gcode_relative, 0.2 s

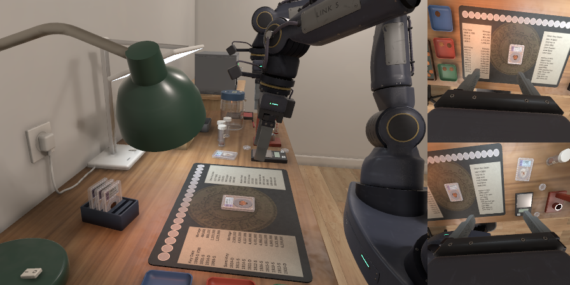R 406 -316 231, 0 0 -100, 0 -100 0, 110. L 402 -27 191, 16 1 -99, 0 -100 -1, 84. Camera 430 592 415, 11 -94 -33, -99 -13 3

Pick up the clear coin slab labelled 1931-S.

T2 G91 G1 X11.1 Y-28.4 Z-42.8 A-0.2 B-2.9 C0.0 S84.0
